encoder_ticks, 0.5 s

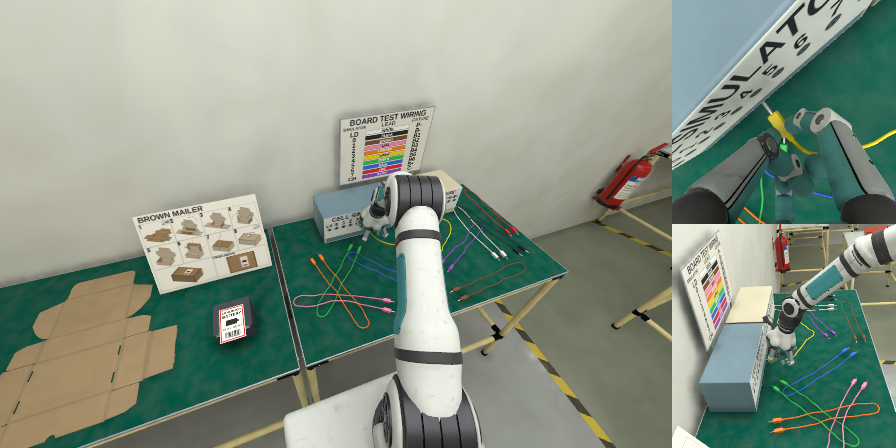R joints 21 56 76 13 27 153, 755 -241 938, 38 -4 -92, -92 9 -38, 39, tips 0 28 99, 12 -1 144, 16 22 109, -16 22 108, -11 -2 143. Torso joints 780. Base. Camera 22 158 1732, 69 -24 -68, -32 -95 0
2289,2682,2915,2201,2353,3792,39,0,28,99,12,-1,144,16,22,109,-16,22,108,-11,-2,143,780,0,0,2048

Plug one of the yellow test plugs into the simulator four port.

2287,2702,2886,2235,2336,3767,39,0,29,100,0,-1,137,16,22,109,-16,22,108,1,-1,136,780,0,0,2048
